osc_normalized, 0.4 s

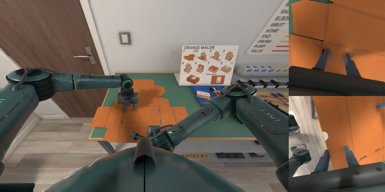R 300 -29 866, 42 10 -90, 91 0 42, 40. L 488 93 865, -1 1 -100, 0 -100 -1, 43. Base. Head 0 45. Camera 111 0 1354, 71 0 -71, 0 -100 0

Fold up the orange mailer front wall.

[0.188, 0.002, 0.288, 0.004, 0.049, 0.004, 0.28, 0.003, 0.001, -0.029, 0.000, 0.000, 0.000, 0.21, 0.000, 0.000, 0.000, 0.000, 0.000]
